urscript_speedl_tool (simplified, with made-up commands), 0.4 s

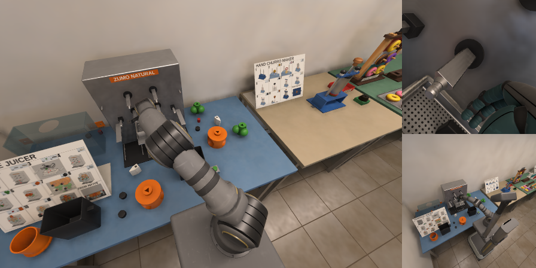R -264 586 572, -3 100 6, -32 -6 94, 36, tips 12 15 104, 18 64 105, 3 64 105. Base. Camera 783, 0 77 64, 100 0 0

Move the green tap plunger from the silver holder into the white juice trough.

speedl(in_tool([-0.064, -0.152, -0.056, 0.04, 0.01, -0.38]), a=5)
rq_move(125)
set_thumb([0.000, 0.000, 0.000])
set_index([0.000, 0.000, 0.000])
set_middle([0.000, 0.000, 0.000])
set_base([0.000, 0.000, 0.000])
